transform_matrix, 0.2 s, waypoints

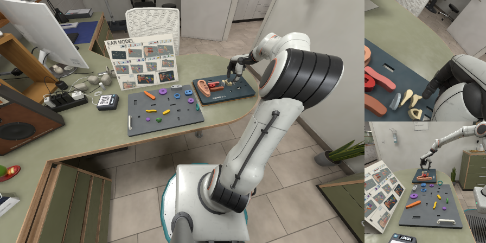R 712 -176 85, 0 2 -100, 97 23 0, 28, tips 22 33 176, 22 101 178, 9 62 104, -14 56 93, -30 56 84. Camera 13 155 602, 56 0 -83, 0 -100 0
matrix: -0.229 0.973 0.001 0.712 0.973 0.229 0.015 -0.176 0.015 0.004 -1.000 0.085; gripper: 0.028; thumb: 0.022 0.033 0.176; index: 0.022 0.101 0.178; middle: 0.009 0.062 0.104; ring: -0.014 0.056 0.093; little: -0.030 0.056 0.084

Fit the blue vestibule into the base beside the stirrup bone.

matrix: -0.230 0.973 -0.001 0.701 0.973 0.230 0.015 -0.136 0.015 0.002 -1.000 0.087; thumb: 0.022 0.032 0.176; middle: 0.009 0.062 0.105; ring: -0.014 0.057 0.094
